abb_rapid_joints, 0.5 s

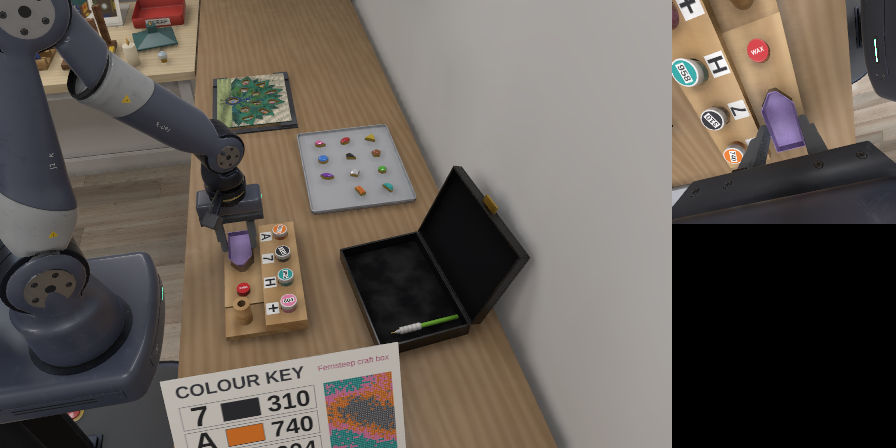R joints -28 23 118 0 39 118, 329 143 46, 0 0 -100, -100 0 0, 43. Torso joints 429. Base. Camera 411 -554 758, 11 70 -70, 98 -17 -2
MoveAbsJ [-28.0,23.3,118.0,-0.2,38.5,118.3], vmax, fine, tool0;
g_MoveTo 43.0;
Set_torso [428.8];
Set_base [0.0,0.0,0.0];

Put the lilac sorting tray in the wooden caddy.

MoveAbsJ [-27.7,24.5,118.1,0.0,37.2,118.3], vmax, fine, tool0;
g_MoveTo 40.1;
Set_base [0.0,0.1,0.0];
